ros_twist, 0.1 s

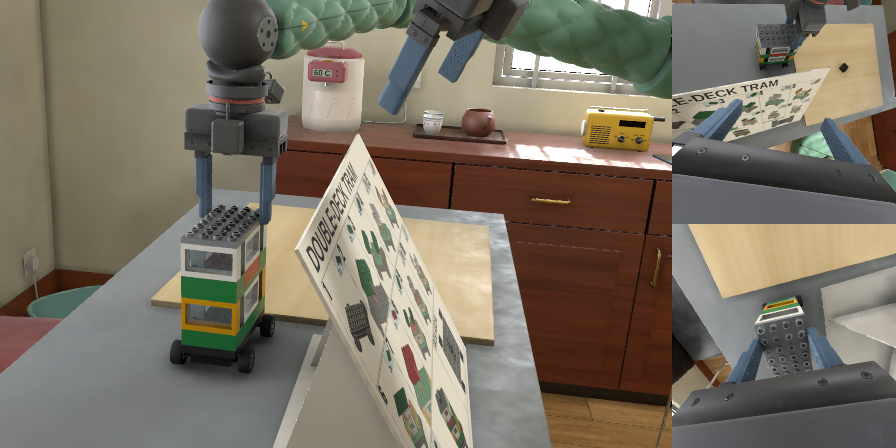R 955 120 167, 0 0 -100, -94 33 0, 63. L 788 305 349, 26 -43 -87, -67 -73 16, 110. Base. Camera 997 1032 440, -17 -94 -30, -99 16 5

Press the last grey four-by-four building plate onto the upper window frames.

right_twist: {linear: {x: 0.012, y: -0.006, z: 0.054}, angular: {x: 0.00, y: 0.00, z: 0.00}}
right_gripper: {position: 0.050}
left_twist: {linear: {x: 0.007, y: 0.001, z: -0.006}, angular: {x: 0.00, y: 0.00, z: 0.00}}
left_gripper: {position: 0.110}
cmd_vel: {linear: {x: 0.000, y: 0.000}, angular: {z: 0.00}}
